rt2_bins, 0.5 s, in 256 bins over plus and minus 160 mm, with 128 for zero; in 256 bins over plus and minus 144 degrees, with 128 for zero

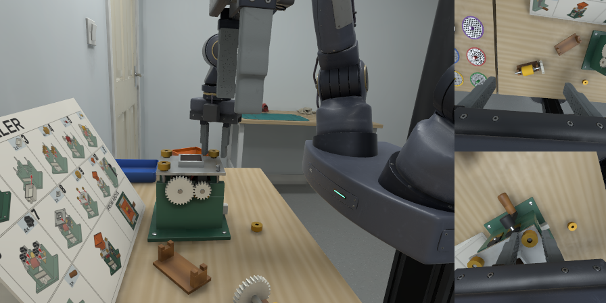R 409 -111 158, 0 0 -100, -91 41 0, 36. L 438 269 325, 0 0 -100, 0 -100 0, 110. Base. Camera 490 553 345, -16 -95 -27, -99 15 6

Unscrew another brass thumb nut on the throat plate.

0 128 128 128 128 128 181 227 128 128 128 128 128 128 0 128 128 128
